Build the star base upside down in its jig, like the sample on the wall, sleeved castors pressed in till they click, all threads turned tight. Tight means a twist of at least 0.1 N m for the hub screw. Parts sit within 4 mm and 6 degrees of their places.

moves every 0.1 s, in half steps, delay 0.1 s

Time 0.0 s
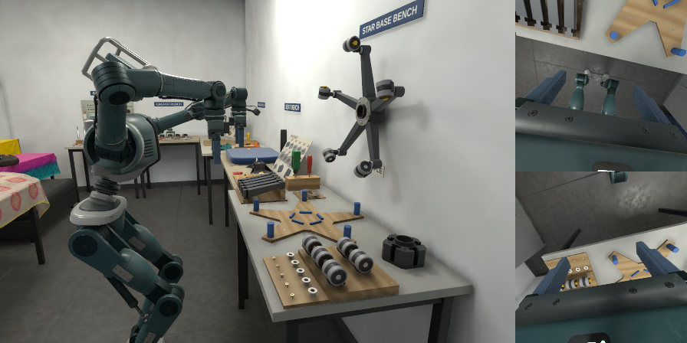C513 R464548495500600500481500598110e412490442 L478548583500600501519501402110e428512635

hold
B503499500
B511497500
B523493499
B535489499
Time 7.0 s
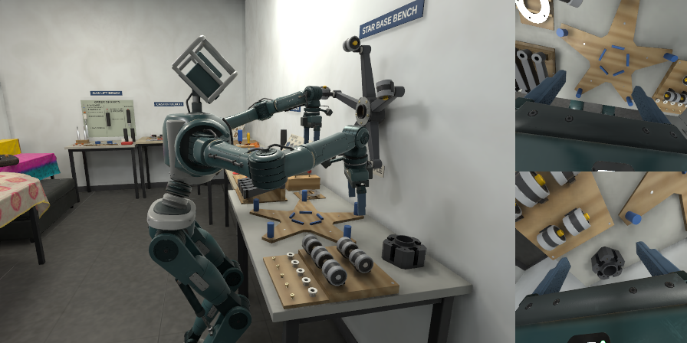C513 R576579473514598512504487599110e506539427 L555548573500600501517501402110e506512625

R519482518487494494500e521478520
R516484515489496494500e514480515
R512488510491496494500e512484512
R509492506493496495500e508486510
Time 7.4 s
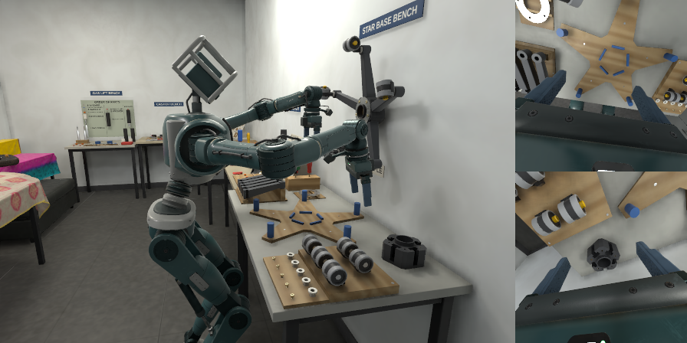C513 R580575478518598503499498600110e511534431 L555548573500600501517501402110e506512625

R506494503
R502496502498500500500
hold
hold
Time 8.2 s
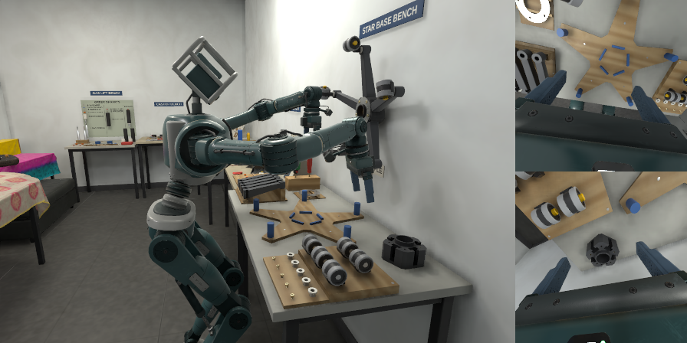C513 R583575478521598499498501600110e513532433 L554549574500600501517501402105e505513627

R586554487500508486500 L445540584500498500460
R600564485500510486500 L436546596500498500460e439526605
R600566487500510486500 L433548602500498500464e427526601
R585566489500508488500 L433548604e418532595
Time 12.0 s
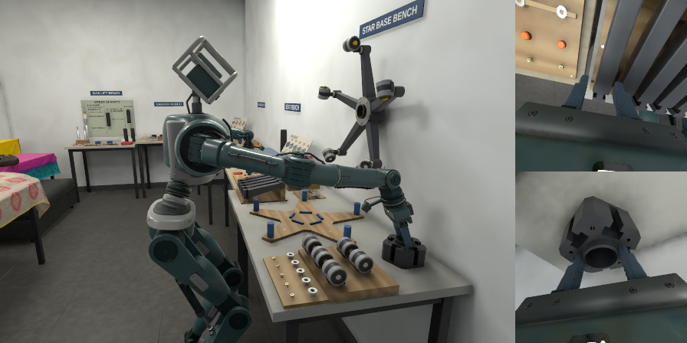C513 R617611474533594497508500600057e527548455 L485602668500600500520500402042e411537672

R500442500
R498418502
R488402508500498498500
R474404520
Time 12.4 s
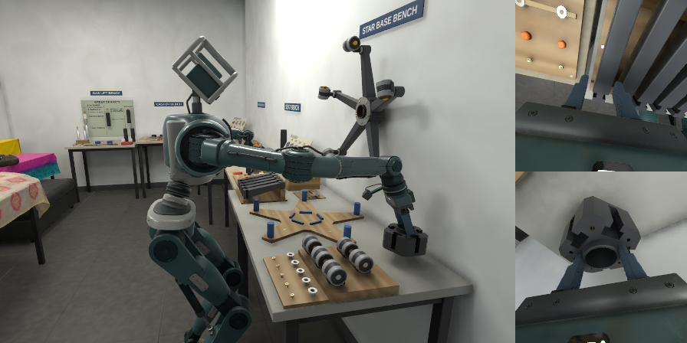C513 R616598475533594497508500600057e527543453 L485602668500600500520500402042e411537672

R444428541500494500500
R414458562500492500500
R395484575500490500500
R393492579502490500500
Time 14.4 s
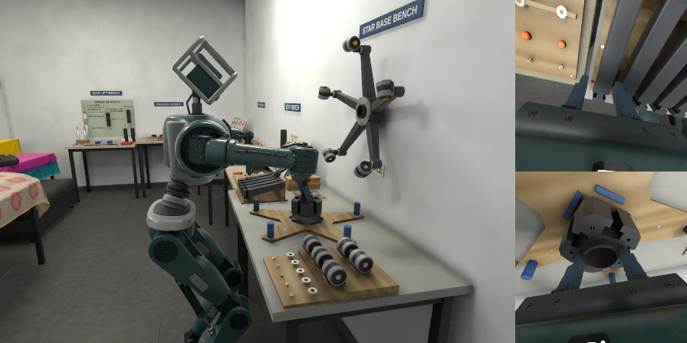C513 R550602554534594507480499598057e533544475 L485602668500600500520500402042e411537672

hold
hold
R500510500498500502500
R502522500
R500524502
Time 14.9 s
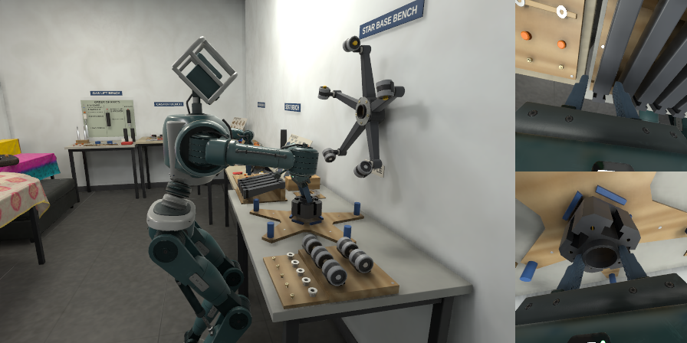C513 R550603554533594507480500598057e533545475 L485602668500600500520500402042e411537672

R500518502
R500516500
R500514500
hold
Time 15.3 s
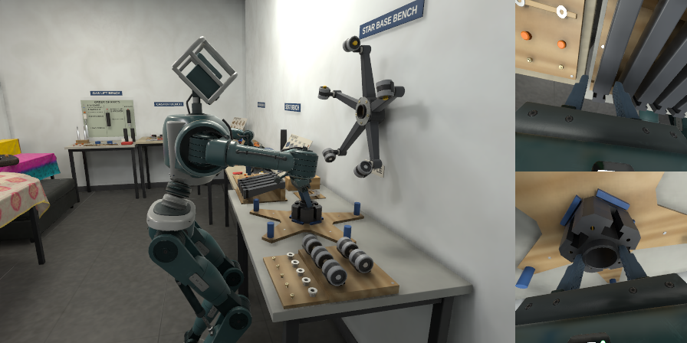C513 R550608554533594507480500598057e533547476 L485602668500600500520500402042e411537672

R498502500
hold
hold
R500504500500500500519 L503514494
L508528489500500498500
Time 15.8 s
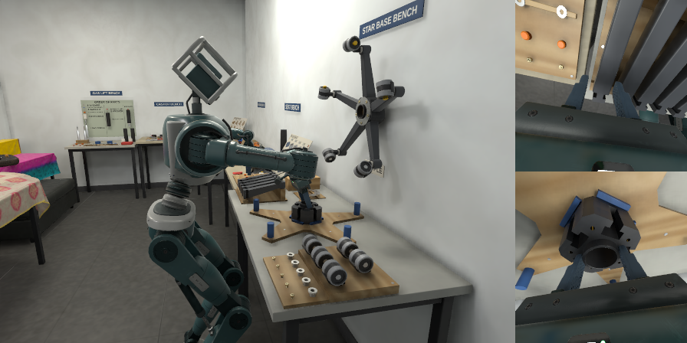C513 R550608554533594507480500598057e533548476 L485602668500600500521500402042e411537672

L508538491
L503540494
L502536498
R500500500 L500530500500500500460
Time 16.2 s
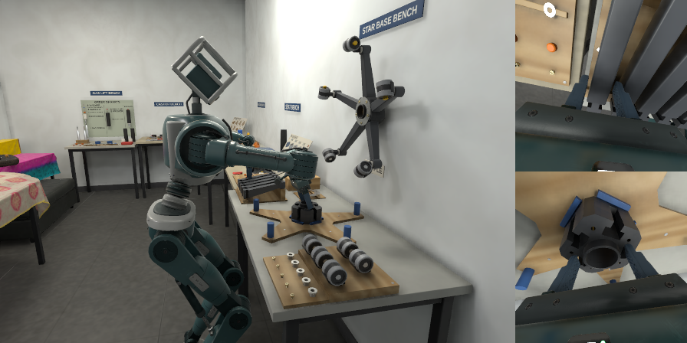C513 R550608554533594507480500598076e533548476 L486611666500600500521500402042e414537673

R500484500 L500518500500500500460
R500462500500500500460 L500506500500500500463
R499434494500502500460
R495424481500504502460
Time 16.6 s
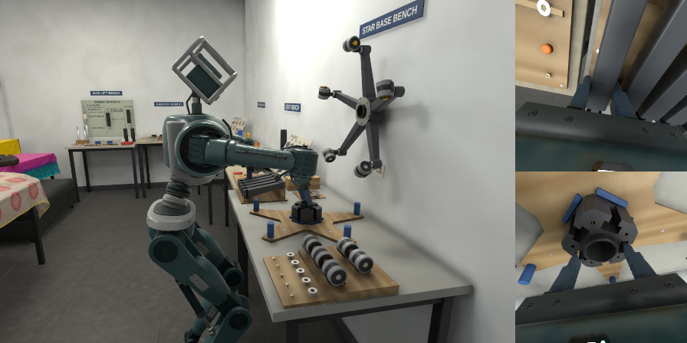C513 R550603554533594507480500598068e533546475 L486613666500600500521500402033e415537673

R488444441499508506460
R481476399501514508466
R477498378503518509500 L500502500502500500500
R474504373503520509500 L500500500
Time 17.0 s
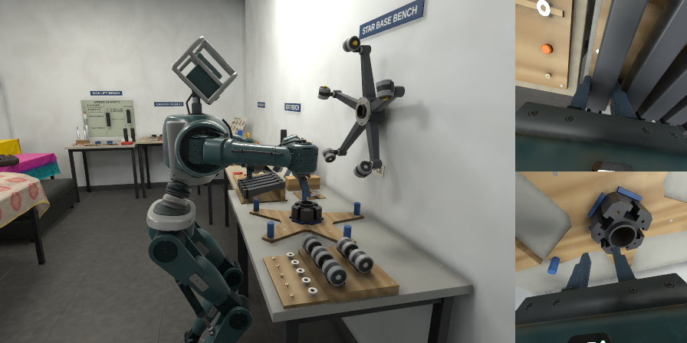C513 R547593539530595505488499599032e531540464 L486613666500600500520500402033e415537673

R472506373500520510500 L500490500
R472506373500518510500 L500474500
R472506373500518510500e415494392 L504446501
R472506373500520510500e406488402 L506420499500498500500e491502494
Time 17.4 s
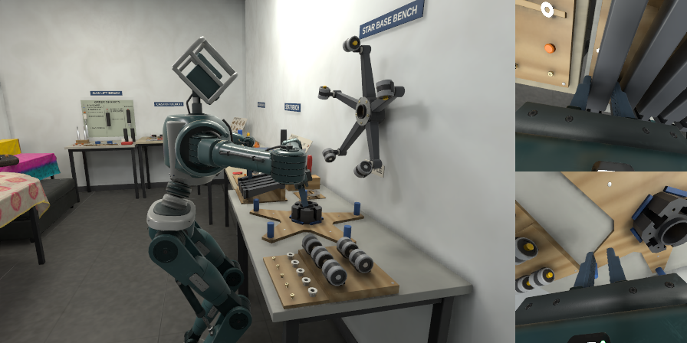C513 R541594512524597503501497600020e518541439 L486610666500600500520500402033e414537673

R473506375500520510500 L512404490500490500500e498510500
R472506373500520510500 L517406473498476500500
R472504373502518511500 L527434438500450500500
R474506373500518510500 L535470407500424500500
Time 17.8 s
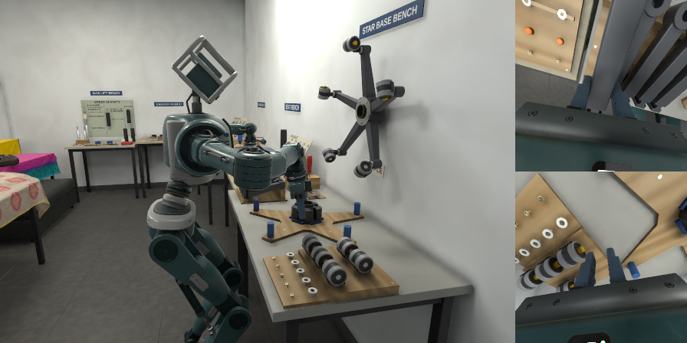C513 R535595486517599501516497599020e496539419 L489591662500600500533500406033e414538673

R473506375500518510500 L539492391500412498500
R473504377500518510500 L537500391498412498500
R474504380501518508500 L537502393498412498500
R474504380501520508500 L537502391498410500500
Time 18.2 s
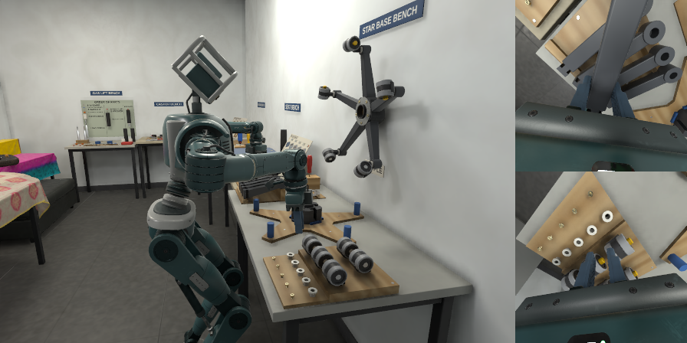C513 R529596459510599500529497596020e471537410 L497589640500600501582501442033e429536676

R472504379500520510500e419494496 L537502391498410500500e613486491
R472506379500518510500e431498500 L538502389498410498500e619486482
R475522388501516508500e447498503 L538500387498408498500e623492473
R477544400501514508500 L538500387498406500500e625494459
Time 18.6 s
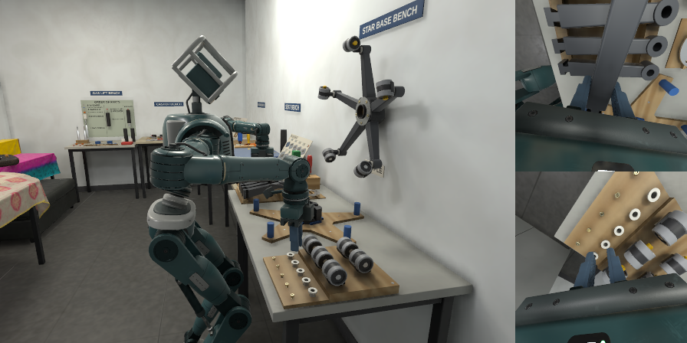C513 R524598434504600500542498591020e453535409 L504590617500600501600500504033e453534675

R485566432501510506500 L540500389498406500500e623494445
R492582462500506502500 L538500387498406500500e617494435
R498576486 L536502387498406500500e611492422
R499556496 L536500389500408500500
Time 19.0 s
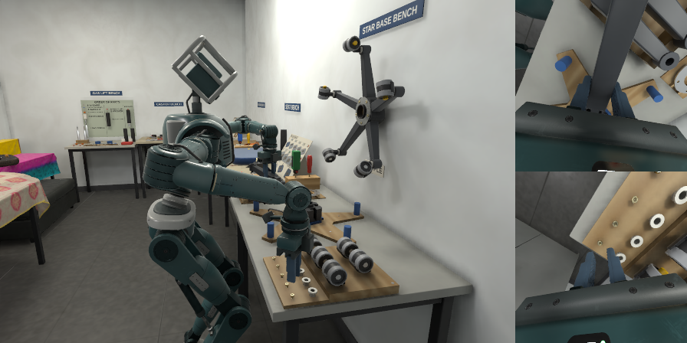C513 R521612422500600501548499588020e450535409 L513590594500600500575500566033e479533664

R500532502 L538500389500408500500
L538502389498408500500
L536502387498406500500
L536500387498406502500
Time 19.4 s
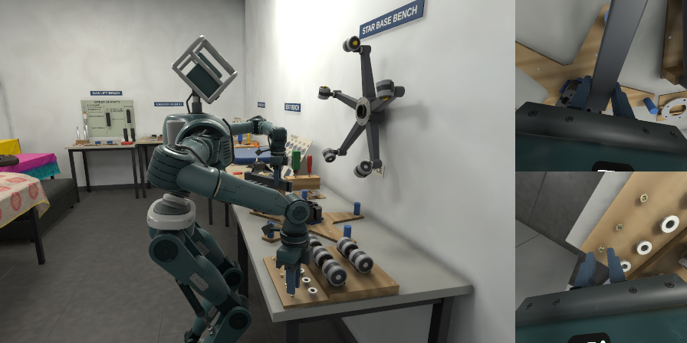C513 R521618422501600501547499588020e452535409 L521590570500600500517500598033e499532645

L538498389500408502500
L537500391500408500500
L535508394500412500500
L533518402498418500500
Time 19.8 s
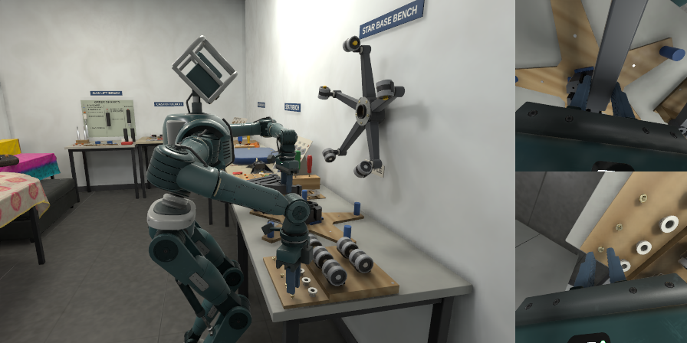C513 R521618422501600500548499588020e452535409 L528591547499600501452499588033e511533622

L524530435498444500500
L511540471500474500500
L503532496
L502514502
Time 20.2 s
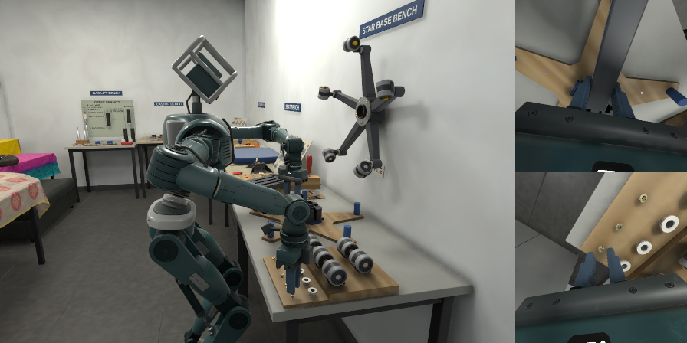C513 R521618422501600501548499588020e452535409 L532598535499600500426499567033e514536607

hold
hold
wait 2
L503504505
L505510509500500498500
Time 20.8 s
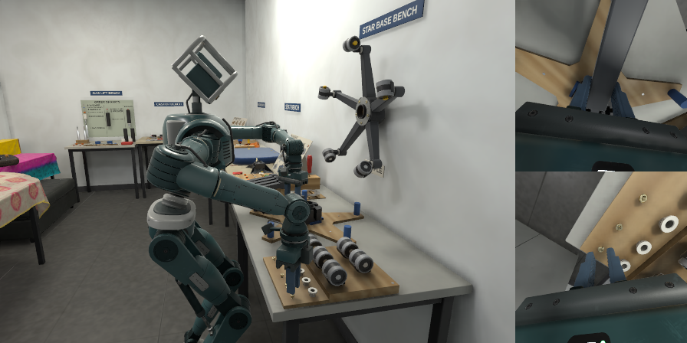C513 R521618422501600501548499588020e452535409 L532599535499600500426499567033e514537607

L503510507
L502508502
L500510500
L500512500
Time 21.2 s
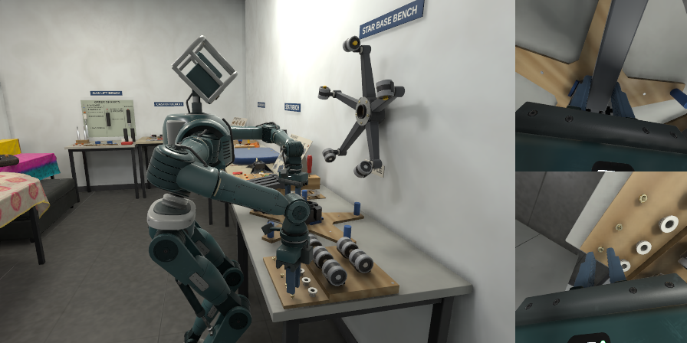C513 R521618422501600501548499588020e452535409 L533601537500600501426500567033e514538608

L500508500
hold
hold
hold
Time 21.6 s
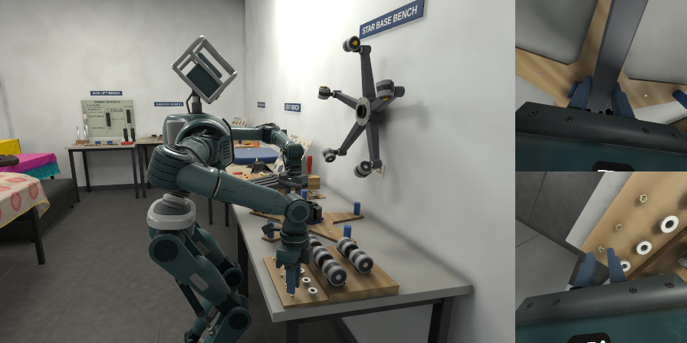C513 R521618422501600501548499588020e452535409 L533603537500600500426500567033e514539608

L500512500
L500526500
L498536500
L500538500
L500536500
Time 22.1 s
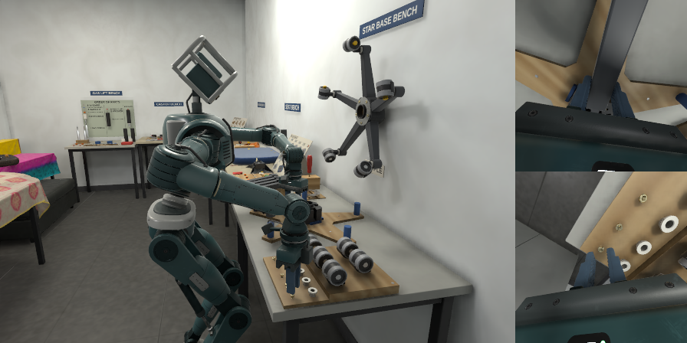C513 R521618422501600501548499588020e452535409 L533608537500600500426500567033e514542608

L500528500
L500514500
L500506500500500500511
hold
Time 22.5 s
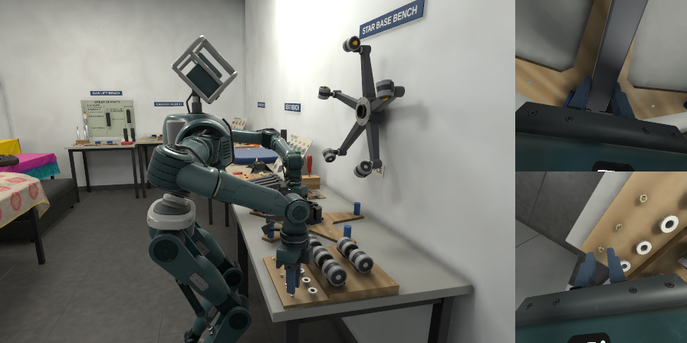C513 R521618422501600501548499588020e452535409 L533613537500600500426500567033e514544607

hold
hold
L498496500
L500476500
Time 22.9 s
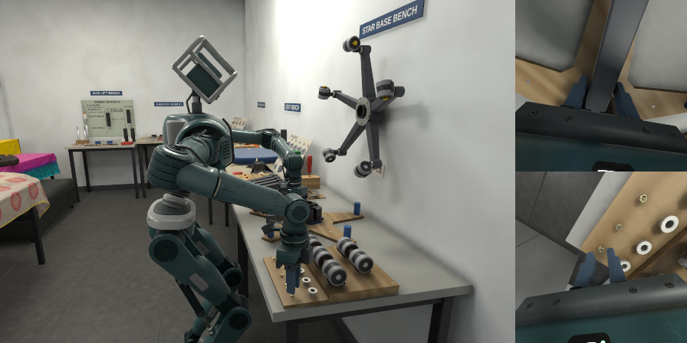C513 R521618422501600501548499588020e452535409 L533614537500600500426500567044e514545607

L500452502500502500500
L495430517498514500500e500454524
L488420536500532500497
L480442566500558500500
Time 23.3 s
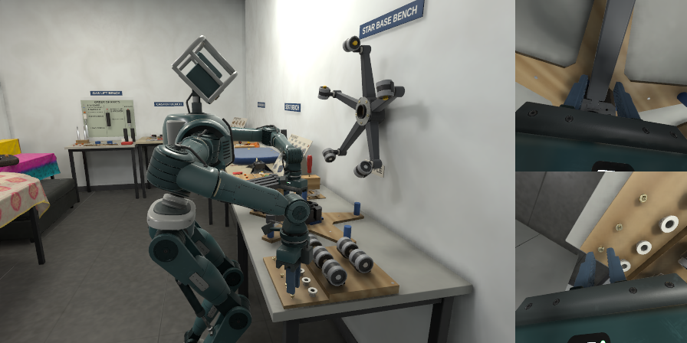C513 R521618422501600501548499588020e452535409 L532605538500600500429500570044e514539610

L473476587500580500500
R500500500 L468494600500590500500
L466498600500590500500
L466498600502592500500
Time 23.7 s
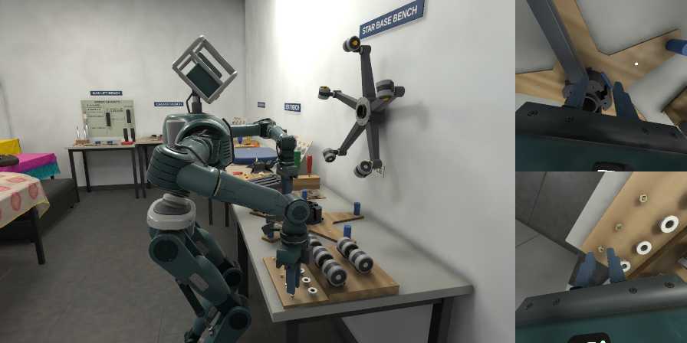C513 R521618422501600501547499588020e452535409 L527597554501600499473501596041e509534627

L466500600502592500500
L466500600502592500500
L466498600500592500500
L468498602500592498500
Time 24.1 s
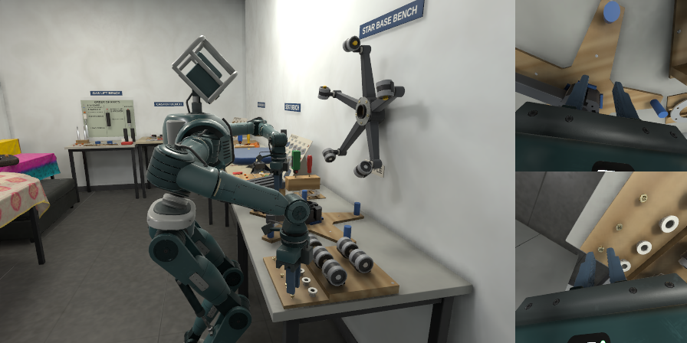C513 R521618422501600501548499588020e452535409 L520596575500600499539500592041e498534647

L468498602502592498500
L466498602502592500500e409494567
L466498600502592500500e402492562
L466496600502592500500
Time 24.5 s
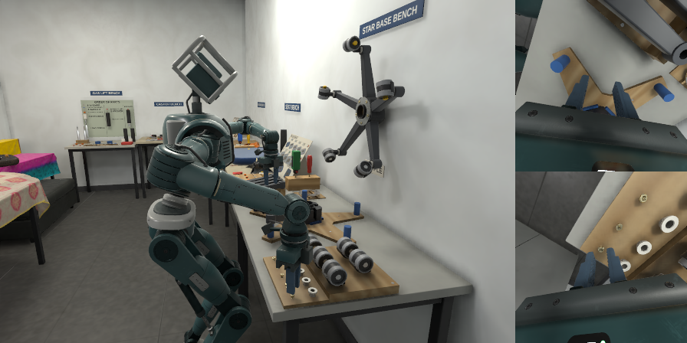C513 R521618422501600501548499588020e452535409 L512596597500600499588500548041e479534664

L466496602502592500500
L466498602502592500500
L466498600502592500500
L464498601502594500500
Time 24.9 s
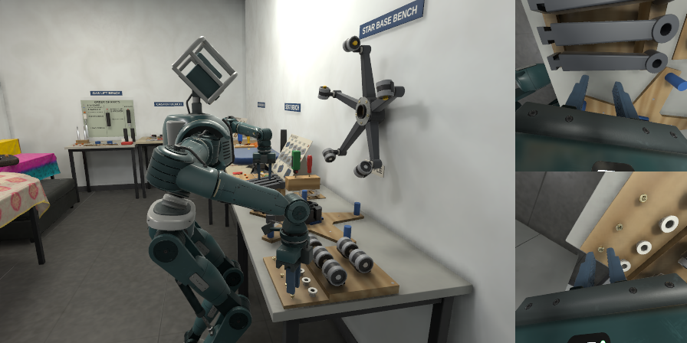C513 R521618422501600501548499588020e452535409 L505595618500600499599500484041e456535674

L464498601502592500500
L464498601502592500500
L465500597502592502500
L462510591502586502500
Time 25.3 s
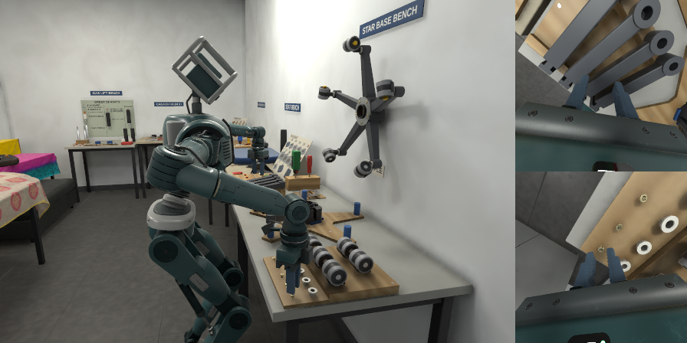C513 R521618422501600501548499588020e452535409 L498595639500600499567499426041e433537677

L458522578502574500500
L460532544502546500500
L469534513502520500500
L484524499
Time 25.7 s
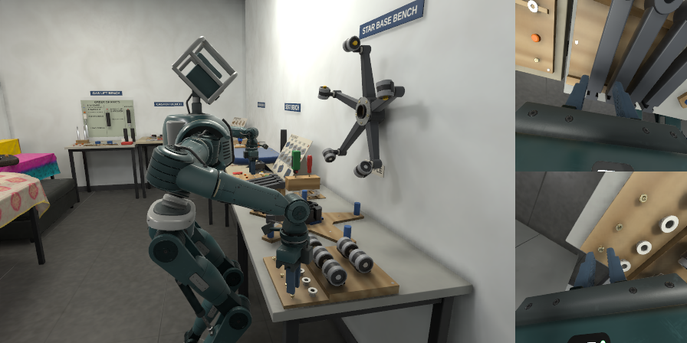C513 R521618422501600501548499588020e452535409 L489600654500600500522500402041e416538674

hold
hold
hold
L504514499
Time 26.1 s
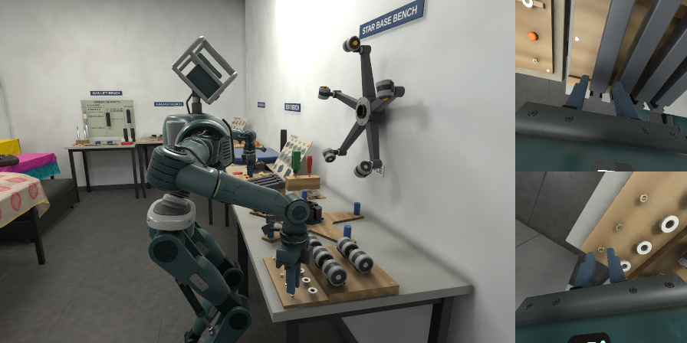C513 R521618422501600501548499588020e452535409 L487602654500600500521500402041e416538674

L508528499498502500500
L506538501
L504538501
L500536500
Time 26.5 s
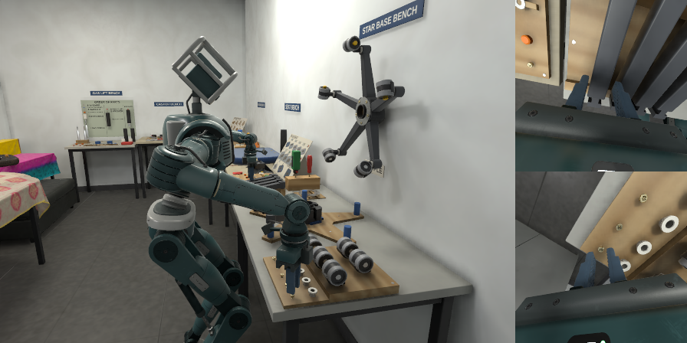C513 R521618422501600501548499588020e452535409 L488607654500600499520499402041e418538674

L502528500500500500460
L500516500
L500506500
hold
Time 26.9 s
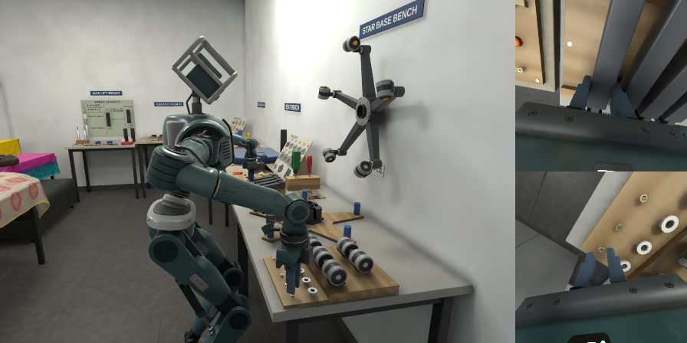C513 R521618422501600501548499588020e452535409 L489612654500600499520499402033e420538675

L500500500
L500492500
L500478500
L502452500
L504430499
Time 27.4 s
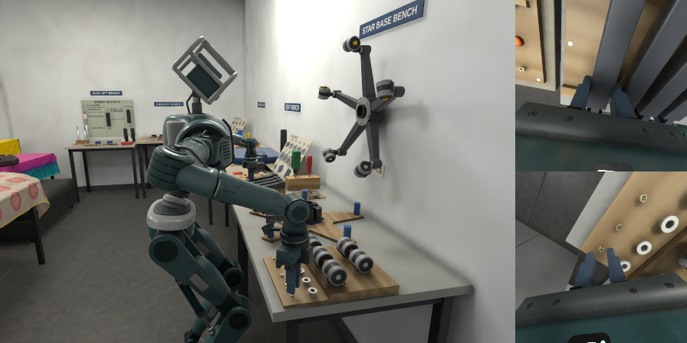C513 R521618422501600501548499588020e452535409 L489611654499600499520499402033e419538675

L509412494500494498500
L515408482500484498500
L527432450500460500500
L539462417500434500500
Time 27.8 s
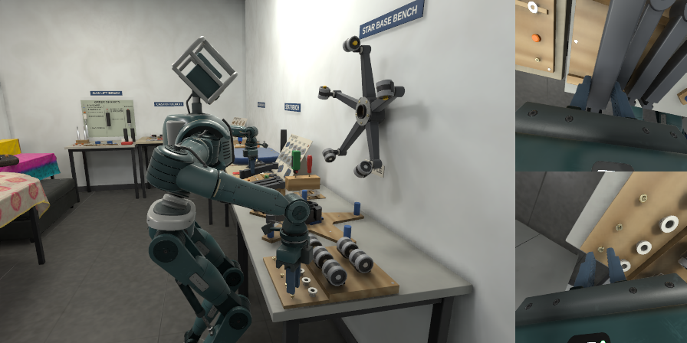C513 R521618422501600501548499588020e452535409 L490594652501600499525499403033e418537675

L544486398500420500500e598488511
L543498394498414500500
L543504394498412500500
L543504392498412500500
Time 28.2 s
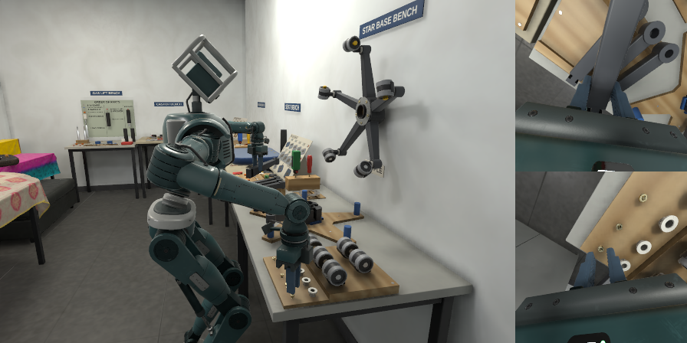C513 R521618422501600501548499588020e452534409 L499589633500600500571500429033e438536677

L545502392498412498500
L543502394498414498500
L541502393498414500500e618456450
L541500393500412500500
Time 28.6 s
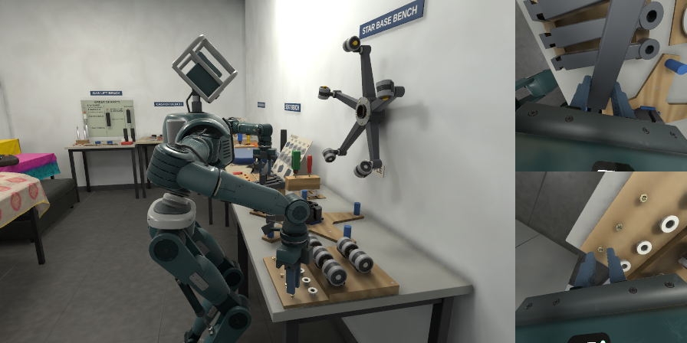C513 R521618422501600500548499588020e452534409 L508590611500600500599500485033e464536672

L543498396500412500500
L541502394498412502500
L543502394498412500500
L543502396500414500500e583492409
